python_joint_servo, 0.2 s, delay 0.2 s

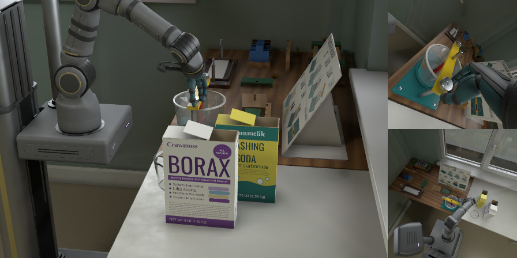R joints -2 10 -21 108 43 72 -114, 429 -5 174, 2 -1 -100, 21 98 -1, 33, tips 14 16 104, 11 63 106, 3 60 105. Torso joints 486. Base. Camera 682 -1574 821, -15 89 -42, 99 16 -1
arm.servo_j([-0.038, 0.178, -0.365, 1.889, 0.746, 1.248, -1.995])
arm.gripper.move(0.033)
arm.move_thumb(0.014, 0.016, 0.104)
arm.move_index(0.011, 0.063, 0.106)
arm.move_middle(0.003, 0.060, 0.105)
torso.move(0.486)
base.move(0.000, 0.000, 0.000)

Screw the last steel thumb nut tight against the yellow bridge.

arm.servo_j([-0.027, 0.484, -0.216, 1.469, 0.397, 1.775, -2.689])
arm.gripper.move(0.026)
arm.move_thumb(0.014, 0.015, 0.104)
arm.move_index(0.018, 0.049, 0.103)
arm.move_middle(0.004, 0.060, 0.105)
base.move(-0.001, 0.000, 0.001)
